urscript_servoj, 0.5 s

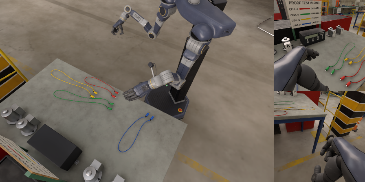R joints 70 27 -22 90 52 -94 -23, 429 -428 924, 8 39 -92, 99 -9 4, 17, tips 17 24 106, 17 69 108, 6 44 75, -10 40 66, -21 39 60. L joints 25 21 4 115 32 -86 19, 511 276 1037, 37 -52 -77, -89 -43 -14, 96, tips 15 12 123, 21 -106 124, 4 -106 125, -13 -107 122, -28 -104 102. Torso joints 611. Base. Camera 665 817 1838, -19 -54 -82, -95 31 1
servoj([1.2278, 0.4733, -0.3754, 1.5794, 0.9065, -1.6328, -0.3971]) # right
rq_move(209) # right
set_thumb([0.017, 0.024, 0.106]) # right
set_index([0.017, 0.069, 0.108]) # right
set_middle([0.006, 0.044, 0.075]) # right
set_ring([-0.010, 0.040, 0.066]) # right
set_little([-0.021, 0.039, 0.060]) # right
servoj([0.4418, 0.3617, 0.0719, 2.0067, 0.5588, -1.5050, 0.3391]) # left
rq_move(0) # left
set_thumb([0.015, 0.012, 0.123]) # left
set_index([0.021, -0.106, 0.124]) # left
set_middle([0.004, -0.106, 0.125]) # left
set_ring([-0.013, -0.107, 0.122]) # left
set_little([-0.028, -0.104, 0.102]) # left
set_torso([0.611])
set_base([0.000, 0.000, 0.0000])

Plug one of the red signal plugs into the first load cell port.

servoj([1.1584, 0.5175, -0.4194, 1.4572, 0.9397, -1.6452, -0.4898]) # right
rq_move(216) # right
set_thumb([0.017, 0.026, 0.106]) # right
set_index([0.017, 0.066, 0.107]) # right
set_middle([0.006, 0.044, 0.074]) # right
servoj([0.4423, 0.3609, 0.0723, 2.0084, 0.5596, -1.5059, 0.3389]) # left
